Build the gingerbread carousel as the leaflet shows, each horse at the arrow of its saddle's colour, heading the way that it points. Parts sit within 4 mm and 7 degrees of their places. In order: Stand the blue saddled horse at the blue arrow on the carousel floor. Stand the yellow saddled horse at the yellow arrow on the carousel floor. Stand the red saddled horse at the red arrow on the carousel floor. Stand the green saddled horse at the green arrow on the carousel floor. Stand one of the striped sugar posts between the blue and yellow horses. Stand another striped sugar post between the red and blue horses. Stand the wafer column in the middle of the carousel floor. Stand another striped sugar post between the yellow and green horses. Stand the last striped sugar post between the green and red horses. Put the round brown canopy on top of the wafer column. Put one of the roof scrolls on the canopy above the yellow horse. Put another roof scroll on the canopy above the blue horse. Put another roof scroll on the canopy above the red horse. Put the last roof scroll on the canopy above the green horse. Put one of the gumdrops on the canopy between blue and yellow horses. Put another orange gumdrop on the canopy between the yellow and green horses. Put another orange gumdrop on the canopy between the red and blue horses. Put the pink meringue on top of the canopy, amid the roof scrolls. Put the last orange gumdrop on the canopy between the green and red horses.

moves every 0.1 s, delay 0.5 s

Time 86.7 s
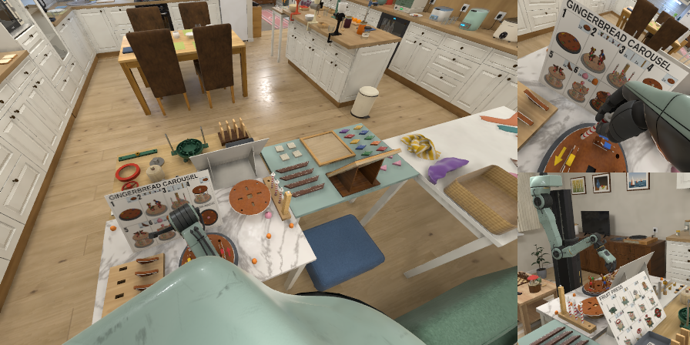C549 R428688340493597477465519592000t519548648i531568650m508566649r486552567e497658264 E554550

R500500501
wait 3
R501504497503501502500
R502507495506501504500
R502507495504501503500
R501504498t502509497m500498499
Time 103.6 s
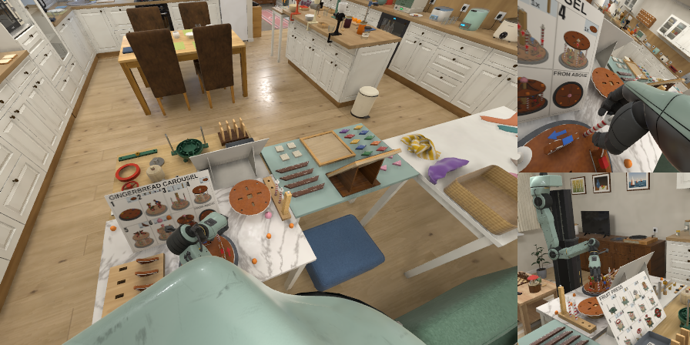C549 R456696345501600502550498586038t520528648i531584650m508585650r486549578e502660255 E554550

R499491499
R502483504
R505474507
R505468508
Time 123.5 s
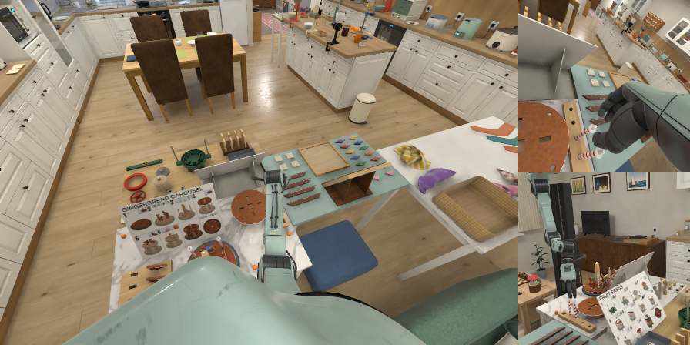C549 R526705408500600500542500591034t519530649i530583650m508582649r486548580e514649293 E554550

R499527501
R499530501
R499527500501501501500
R500520500
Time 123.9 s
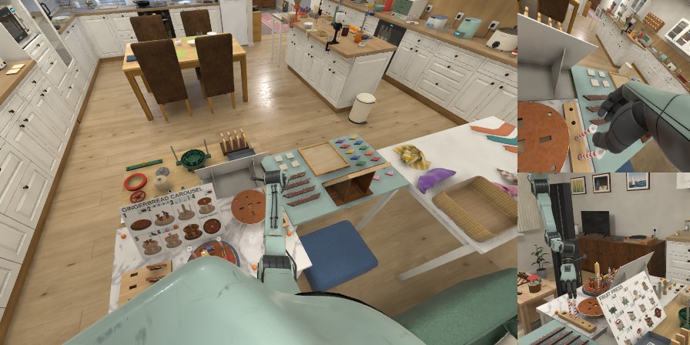C549 R526707408500600500542500591034t519530649i530583650m508582649r486548580e514649293 E554550

R500510500501500500500
hold
hold
hold
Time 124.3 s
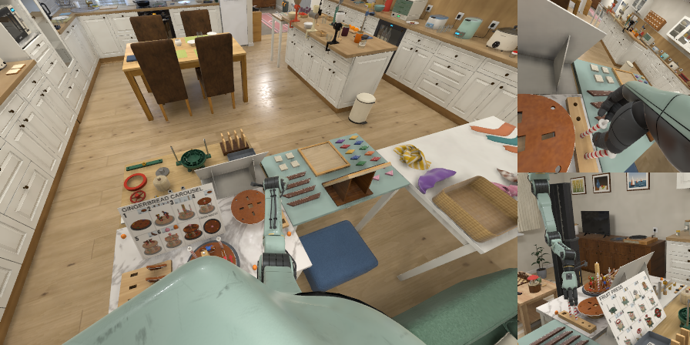C549 R525720408499600500543501590034t519530649i530583650m508582649r486548580e514648294 E554550

Rt500503500i500497500m500497500
Rt500505500i500496500m500496500
Ri500496500m500496500
Rt500504500i500496500m500496500
Rt500504500i500496500m500496500
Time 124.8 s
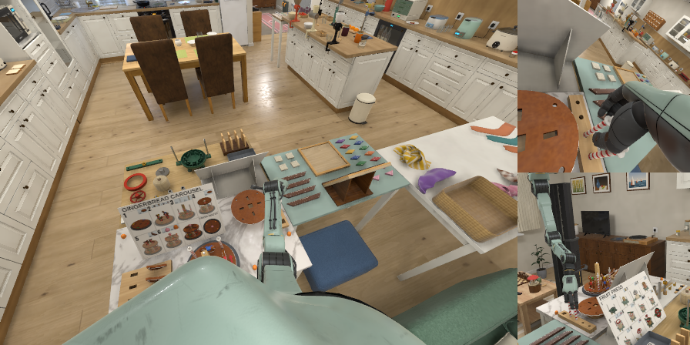C549 R525722409499600500543500590034t519530649i530583650m508582649r486548580e514648295 E554550

Rt500504500i500496500m500496500
Rt500504500i500496500m500496500
Rt500504500i500495500m500496500
Rt500504500i500495500m500496500
Rt500504500i500495500m500496500
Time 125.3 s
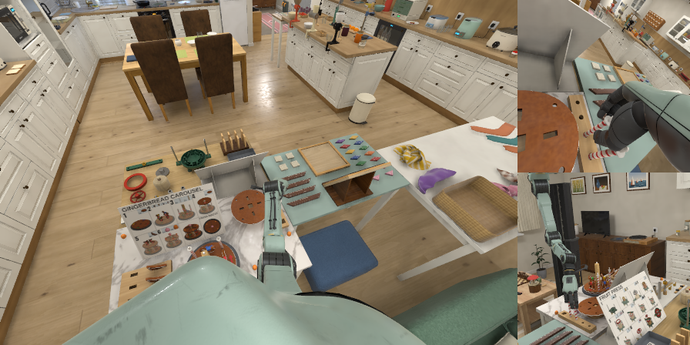C549 R525722409499600500543500590023t519535649i530577650m508577650r486548580e514648295 E554550

Rt500504500i500495500m500496500
Rt500504500i500495500m500495500
Rt500504500i500495500m500495500
Rt500501500i500499500m500500499
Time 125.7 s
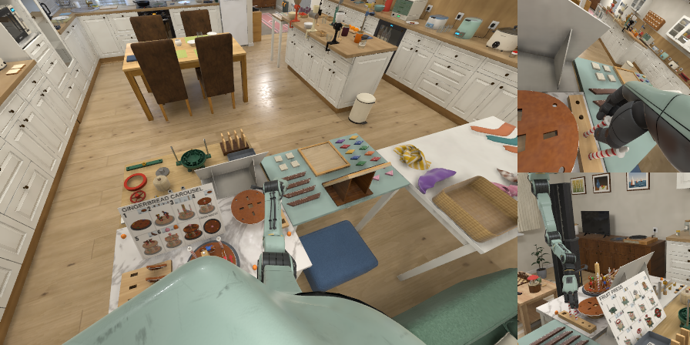C549 R525722409499600500543500590012t520540649i531572650m508572650r486548580e514648295 E554550

Rt500506498i499499499m500499499r500500498
Rt500510496i499497498m500497498r500500496
R500495499t500507497i499497498
R500486499t500506498i499496499m500495498r500500496
